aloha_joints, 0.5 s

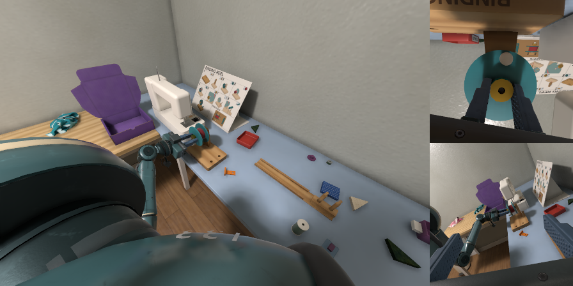R joints 6 44 28 118 -52 81 -28, 363 -256 354, 24 97 -7, 93 -25 -27, 110. L joints -1 0 44 111 65 -64 107, 466 395 109, 96 -21 -21, 25 95 20, 28. Torso joints 383. Base. Head 32 43. Camera 99 44 537, 62 39 -68, 53 -85 0
[-0.022, -0.007, 0.761, 1.939, 1.142, -1.109, 1.876, 0.26, 0.107, 0.772, 0.484, 2.060, -0.912, 1.414, -0.490, 1.00, 0.383, 0.000, 0.000, 0.000, 0.560, 0.746]

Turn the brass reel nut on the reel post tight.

[-0.171, -0.018, 0.617, 1.938, 1.328, -0.685, 0.691, 0.00, 0.109, 0.775, 0.484, 2.060, -0.911, 1.413, -0.487, 1.00, 0.382, 0.000, 0.000, 0.000, 0.560, 0.746]
